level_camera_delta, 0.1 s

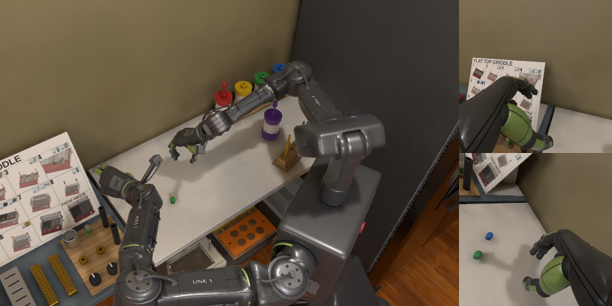R -94 1181 1004, -3 100 0, -95 -3 32, 41, tips 14 19 125, 24 75 126, 6 75 125, -10 40 66, -21 39 60. L -271 1064 829, -9 76 65, 93 30 -22, 80, tips 15 1 124, 23 -95 125, 6 -94 125, -10 -40 66, -22 -39 60. Base. Camera 2148, 4 75 66, 100 -5 0

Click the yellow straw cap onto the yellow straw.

R477519444499494499499t500500500i500500500m500500500r500499499l500500500 L500500500500500500501t500500500i500499500m500499500r500500499l501500500 B500500500
